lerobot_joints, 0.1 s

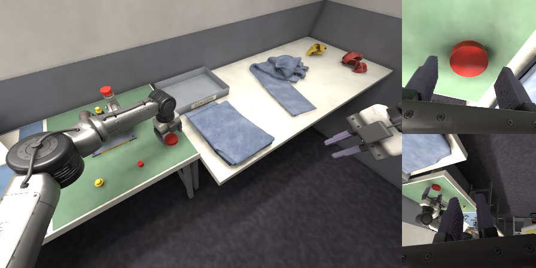R joints 118 73 -102 115 -61 77 -67, 441 -315 281, 11 45 -89, -93 -27 -25, 21. L joints 86 19 -99 61 92 -79 85, 661 135 50, 0 0 -100, 68 -73 0, 81. Torso joints 331. Base. Head 0 52. Camera 235 0 594, 62 0 -79, 0 -100 0
{"right_j1.pos": 118.2, "right_j2.pos": 73.1, "right_j3.pos": -102.0, "right_j4.pos": 114.7, "right_j5.pos": -60.7, "right_j6.pos": 77.3, "right_j7.pos": -67.4, "right_grip.pos": 22, "left_j1.pos": 86.4, "left_j2.pos": 18.9, "left_j3.pos": -99.0, "left_j4.pos": 60.9, "left_j5.pos": 92.2, "left_j6.pos": -79.5, "left_j7.pos": 84.8, "left_grip.pos": 86, "t1.pos": 331.4, "forward.pos": 0.0, "left.pos": 0.0, "turn_left.pos": 0.0, "pan.pos": 0.1, "tilt.pos": 52.0}

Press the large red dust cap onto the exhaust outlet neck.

{"right_j1.pos": 118.2, "right_j2.pos": 73.1, "right_j3.pos": -102.0, "right_j4.pos": 114.7, "right_j5.pos": -60.7, "right_j6.pos": 77.3, "right_j7.pos": -67.4, "right_grip.pos": 22, "left_j1.pos": 86.3, "left_j2.pos": 19.1, "left_j3.pos": -99.0, "left_j4.pos": 61.0, "left_j5.pos": 92.1, "left_j6.pos": -79.3, "left_j7.pos": 84.8, "left_grip.pos": 86, "t1.pos": 331.4, "forward.pos": 0.0, "left.pos": 0.0, "turn_left.pos": 0.0, "pan.pos": 0.2, "tilt.pos": 52.0}
